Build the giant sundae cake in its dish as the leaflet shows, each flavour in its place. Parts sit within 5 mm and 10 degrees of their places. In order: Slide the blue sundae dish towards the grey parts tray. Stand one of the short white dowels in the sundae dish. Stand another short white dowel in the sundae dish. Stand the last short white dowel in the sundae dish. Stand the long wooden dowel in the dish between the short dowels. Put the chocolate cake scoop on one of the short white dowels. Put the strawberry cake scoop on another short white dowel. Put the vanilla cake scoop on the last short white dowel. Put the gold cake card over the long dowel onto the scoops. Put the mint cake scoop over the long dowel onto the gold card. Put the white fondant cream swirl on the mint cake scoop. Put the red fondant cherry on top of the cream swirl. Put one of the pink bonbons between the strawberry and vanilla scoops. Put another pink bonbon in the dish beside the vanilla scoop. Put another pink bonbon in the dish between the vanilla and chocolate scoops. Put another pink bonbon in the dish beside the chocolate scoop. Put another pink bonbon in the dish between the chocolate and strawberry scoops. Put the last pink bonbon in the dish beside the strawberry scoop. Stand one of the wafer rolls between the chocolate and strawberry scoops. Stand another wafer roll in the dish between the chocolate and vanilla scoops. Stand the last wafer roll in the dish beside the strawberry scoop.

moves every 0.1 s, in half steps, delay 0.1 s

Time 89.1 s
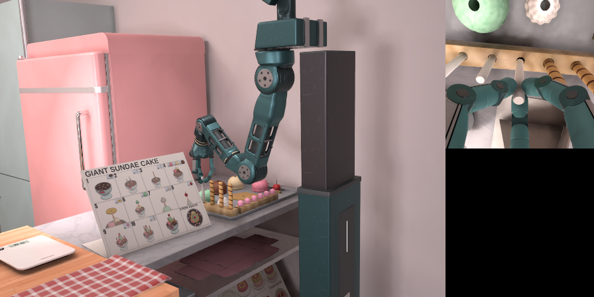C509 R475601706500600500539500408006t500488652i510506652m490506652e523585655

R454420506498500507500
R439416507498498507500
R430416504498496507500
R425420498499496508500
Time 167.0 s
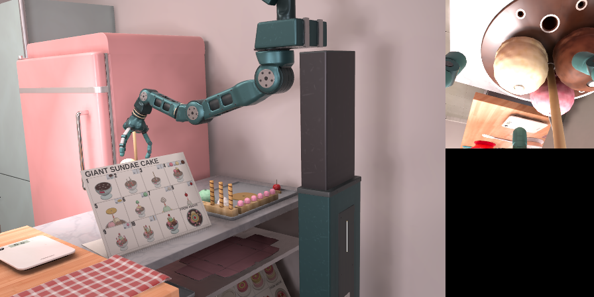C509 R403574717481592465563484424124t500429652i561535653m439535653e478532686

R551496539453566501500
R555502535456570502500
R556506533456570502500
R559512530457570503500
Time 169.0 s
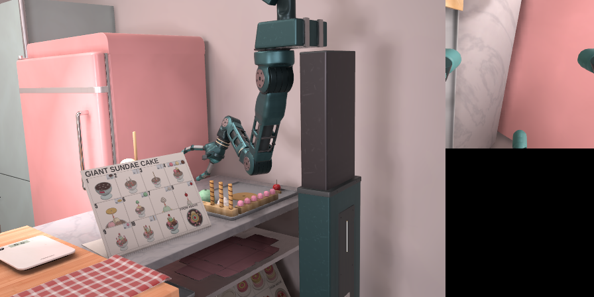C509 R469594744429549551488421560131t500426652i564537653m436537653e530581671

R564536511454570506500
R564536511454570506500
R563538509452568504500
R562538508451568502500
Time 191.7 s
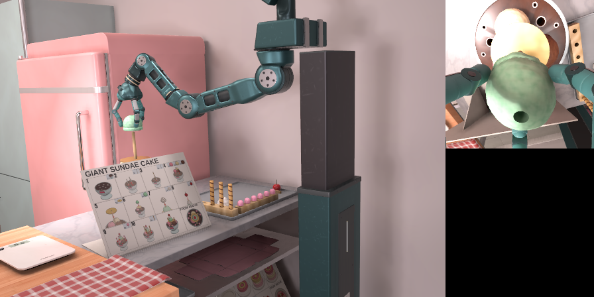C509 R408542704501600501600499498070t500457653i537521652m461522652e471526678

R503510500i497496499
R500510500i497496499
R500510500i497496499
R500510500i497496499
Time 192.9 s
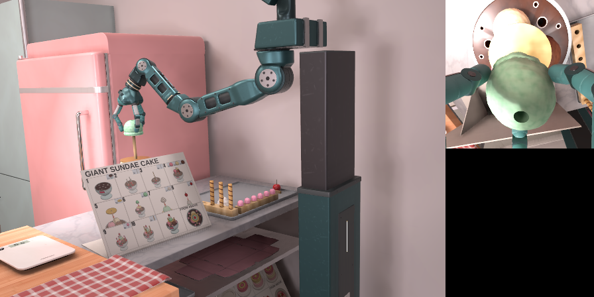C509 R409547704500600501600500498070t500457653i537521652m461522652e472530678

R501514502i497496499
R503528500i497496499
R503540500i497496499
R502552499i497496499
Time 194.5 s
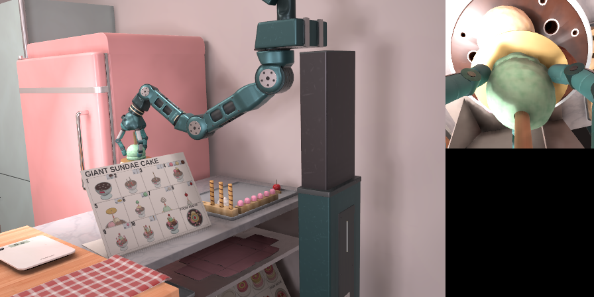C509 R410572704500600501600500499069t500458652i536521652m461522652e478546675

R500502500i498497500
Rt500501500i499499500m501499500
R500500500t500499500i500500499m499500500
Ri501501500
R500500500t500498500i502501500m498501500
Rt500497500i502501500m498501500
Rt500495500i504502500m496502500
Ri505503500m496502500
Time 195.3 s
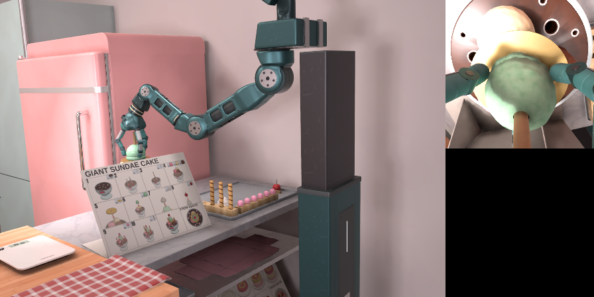C509 R409572704500600501600500499074t500455652i538522653m460523652e478546675

Rt500497500m498501500
hold
hold
R500492500
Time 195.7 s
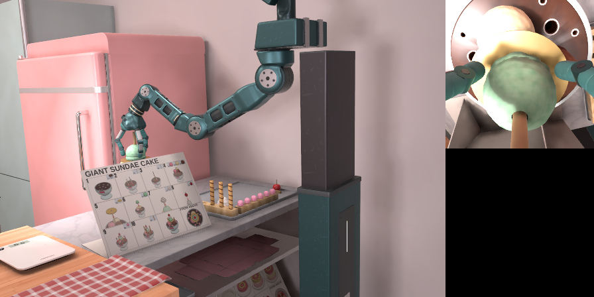C509 R410572704500600501600500499082t500451652i543525653m457525652e478546675

R500484500
R500470500
R500460500
R500458500
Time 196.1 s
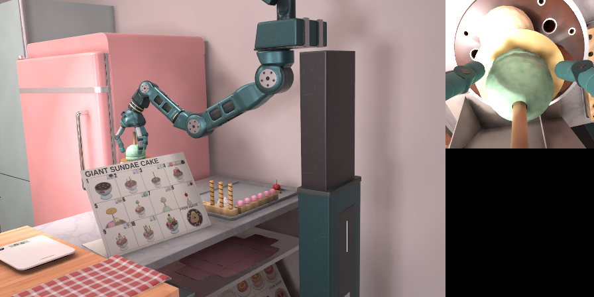C509 R409567704500600502600500499083t500451652i543525653m457525652e477544675

R500460500
R500468500
R500478500
R500490500
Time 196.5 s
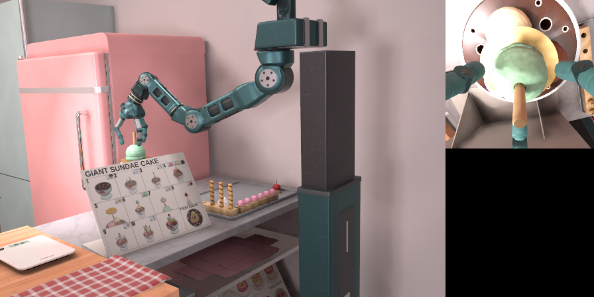C509 R409560704500600502600500499083t500451652i543525653m457525652e475540676

hold
R500500500
hold
Rt500502500i499499500m501499500
R504492505i498499500m502499500
R510484510t500504500i495497500m505497500
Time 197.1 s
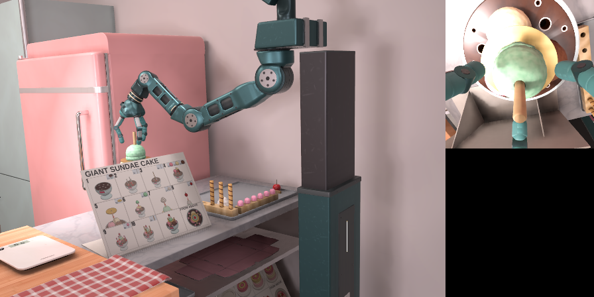C509 R409559704500600501600500499082t500452652i543525653m457525652e475539676

R527486525502502499500t500502500i498499500m502499500
R545496538503502498500t500504500i496497500m504497500
R567514544502500496500t500500501i501500500m500500501
R583530542502500496500t500499500m499500500
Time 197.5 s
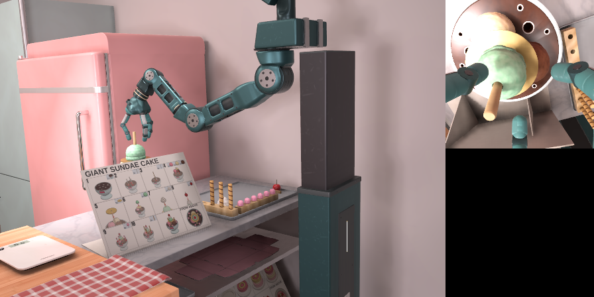C509 R416557710501600503600499498073t500455652i539522653m461523652e477539679

R593544534i501501500
R594554526502500499500
R593560519
R590564511
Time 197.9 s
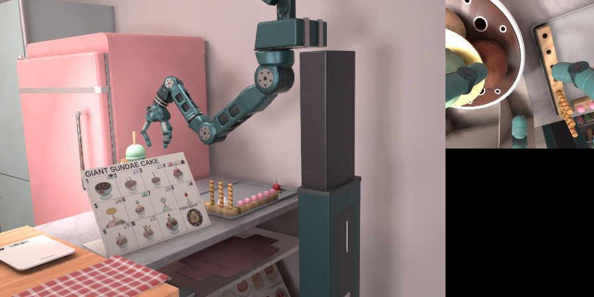C509 R436567717502600504600499498076t500454652i540523653m460523652e488552683

R589568507497500500500
R586572504
R585574502497500500500
R583576499497500500500
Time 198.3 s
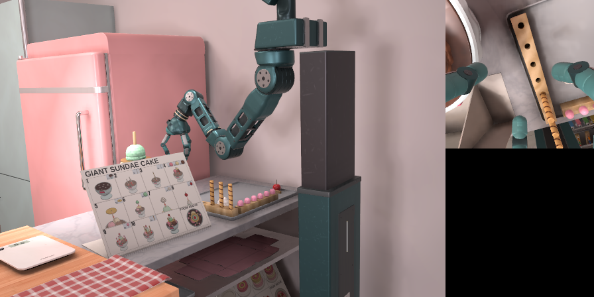C509 R455582718501600503600499499076t500454652i540523653m460523652e503566680

R582576497497500500500
R582576497497500500500
R582578497497500500500
R580580499497502500500
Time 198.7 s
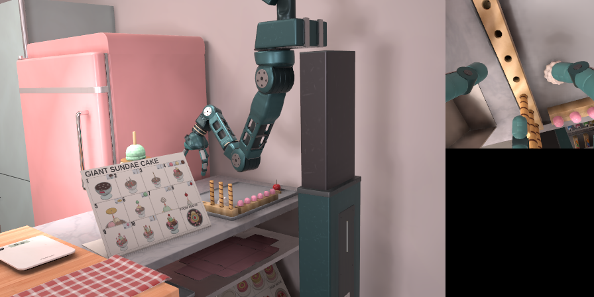C509 R472598718501600501600499498076t500454652i540523653m460523652e518577673

R574576498
R570572499498500501500
R560562499
R548550500
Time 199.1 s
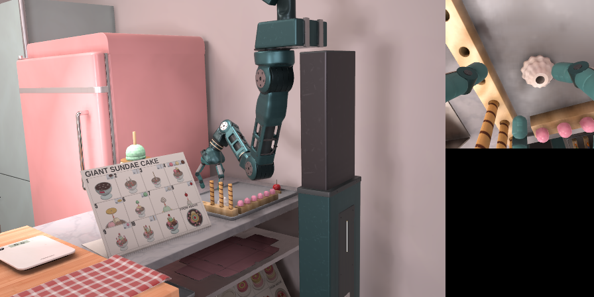C509 R488614718500600500600500498076t500454652i540523653m460523652e530584664

R534534501
R523524500
R512512499
R504504499
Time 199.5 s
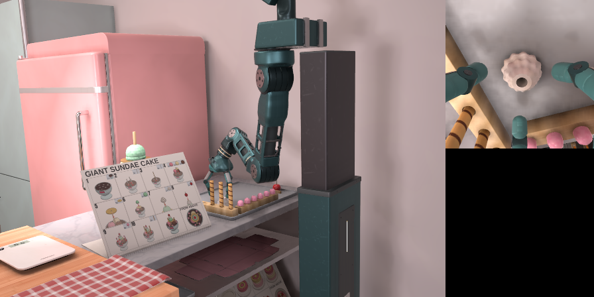C509 R495621717500600500600500498076t500454652i540523653m460523652e535586660

hold
hold
R498514504t500502500i498499500m501499500
R498528504t500505500i496497500m504498500
R498536504
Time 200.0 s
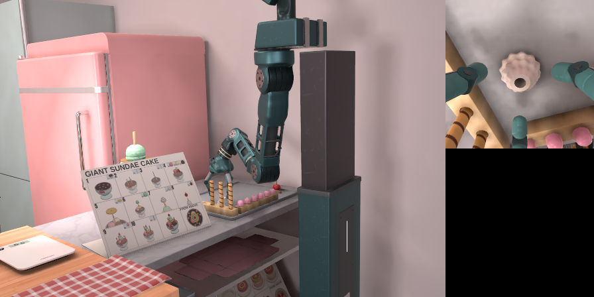C509 R495622718500600500600500498076t500454652i540523653m460523652e535586659

R498538501t500505500i495497500m504498500
R500532500t500505500i495497500m504498500
R502524499t500505500i495497500m504498500
R502514499t500505500i495497500m504498500
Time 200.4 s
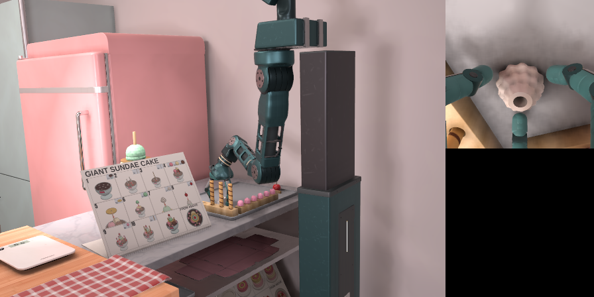C509 R494630718500600500600500498064t500460652i534520653m464521652e535586658

R500506500t500505500i495497500m504498500
Rt500505500i495497500m504498500
Rt500505500i495497500m504498500
R500500500t500499500i499500500m504498500
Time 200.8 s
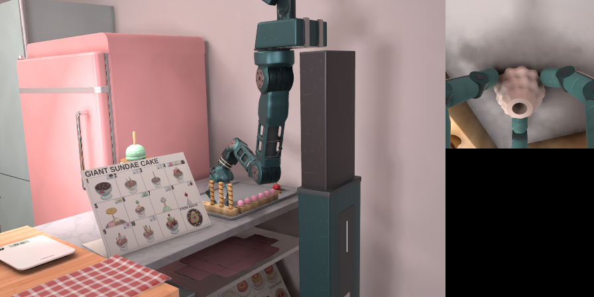C509 R495631718500600500600500498052t500467652i529517653m469518652e535586657

Rt500502499i496498498m504498499
Rt500505498i493496497m506497498
Rm505497498
Ri494497498
Rt500504499
R500498500
R500488500
R498472501
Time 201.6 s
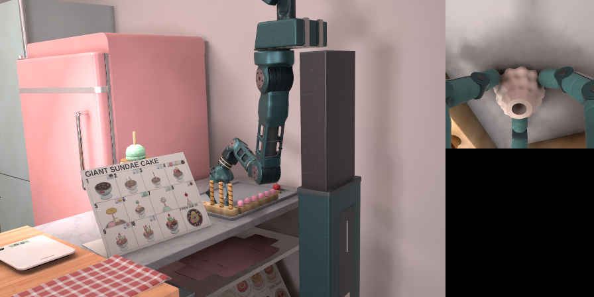C509 R495631718500600500600500498049t500468652i527516652m470517652e536586657

R493456501
R483444498
R468432497
R452422497
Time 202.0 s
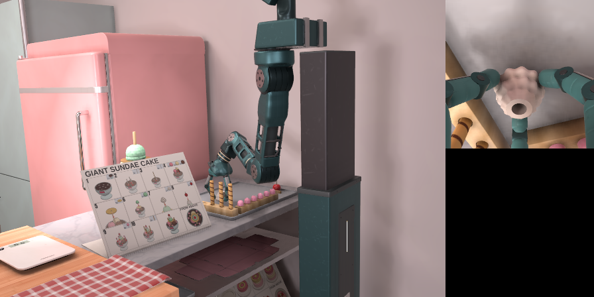C509 R493623718500600500600500498049t500468652i527516652m470517652e534586659

R441418495
R434418493
R431420493
R429420494
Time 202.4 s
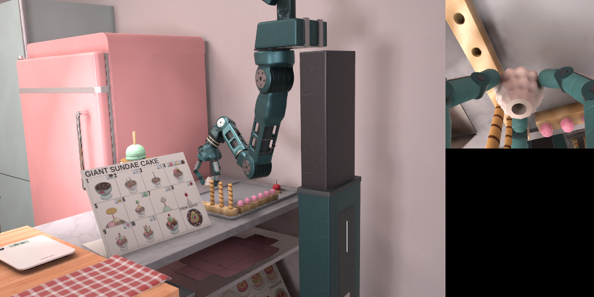C509 R481606717500600500600500498049t500468652i527516652m470517652e527582667

R428420492
R428420492
R428422492
R427422491
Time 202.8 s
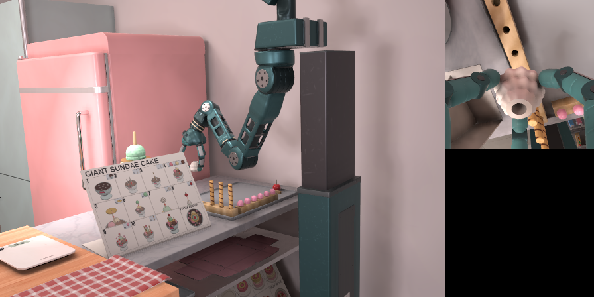C509 R466589716500600500600500498049t500468652i527516652m470517652e514575676

R429422490
R429420490
R429422490
R426422489
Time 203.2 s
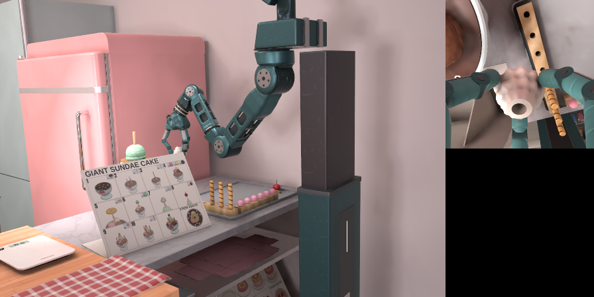C509 R451572714500600500600500498049t500468652i527516652m470517652e500563682

R425422488
R425424488500500503500
R423428486
R422432485
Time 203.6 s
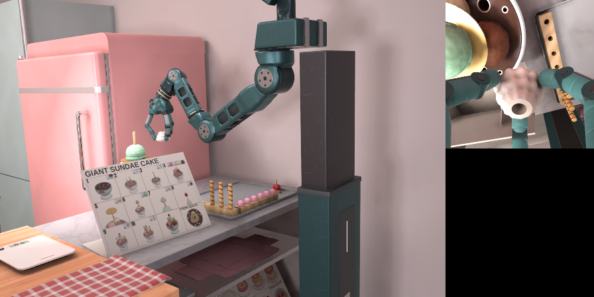C509 R435556711500600499600500498049t500468652i527516652m470517652e486548684

R422442482
R426458479
R435480482
R446498486
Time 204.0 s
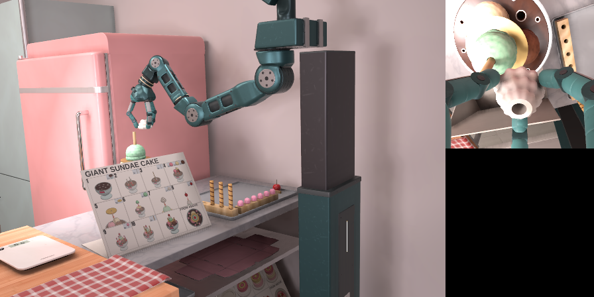C509 R418544707500600499600500498049t500468652i527516652m470517652e475533682

R463508491500500500500
R477510493i495496498m505496498
R490508497m505496498
Ri495496499m505496499
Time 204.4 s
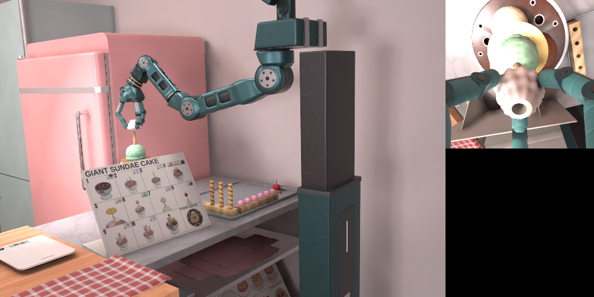C509 R410545705501600499600499498049t500468652i527516652m470517652e472528679

R500500500
Ri495496499m504496499
Ri495496498m505496498
R502502499501500502500i495496498m505496498
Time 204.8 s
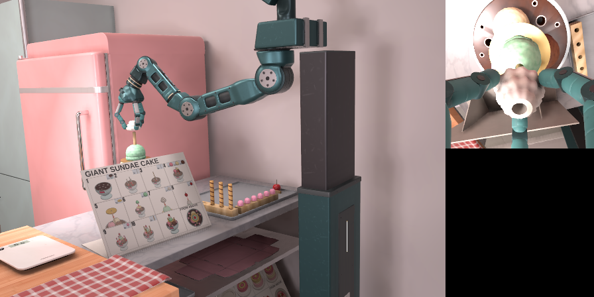C509 R409545705500600499600500498049t500468652i527516653m470517652e472528679

R502504496502500503500i495496498m504496498
R502508496i495496498m504496498
R502508499i496496498m504496498
R500510500i496496498m504496499
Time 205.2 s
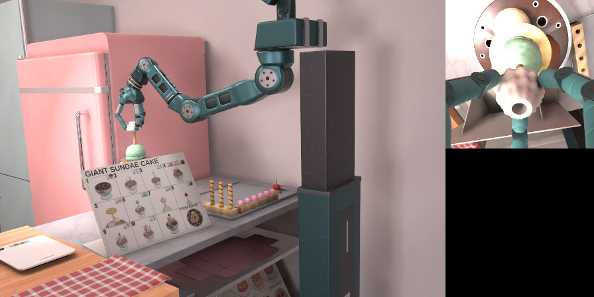C509 R409546704499600500600501498049t500468652i527516652m470517652e472531678

R500512500i496496498m504496499
R500512500i495496499m504496499
R502512499i496496499m505496499
R502510499i496496499m505496499
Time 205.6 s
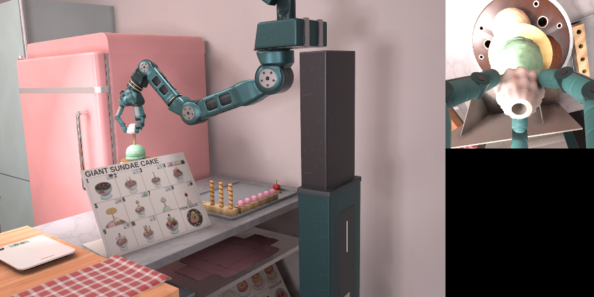C509 R409549704499600500600501498049t500468652i527516652m470517652e473532678

R500510500i495496498m504496499
R500510500i495496498m504496498
R500512500i495496498m504496498
R500512500i496496498m504496498
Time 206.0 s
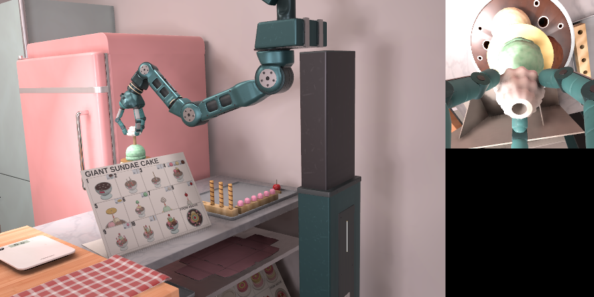C509 R409551704499600500600501498049t500468652i527516652m470517652e473534678

R500512500i496496498m504496499
R500510500i496496498m504496499
R503510500i496496499m504496499
R503512500i496496499m504496499
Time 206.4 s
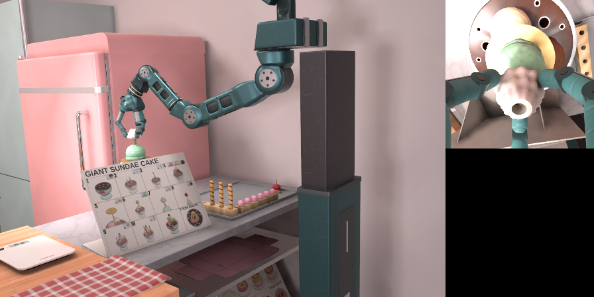C509 R409554704499600500600501498049t500468652i527516652m470517652e474536677

R500512500i496496499m504496499
R500512500i495496499m504496499
R502512499i495496499m504496499
R502510499i495496498m504496499
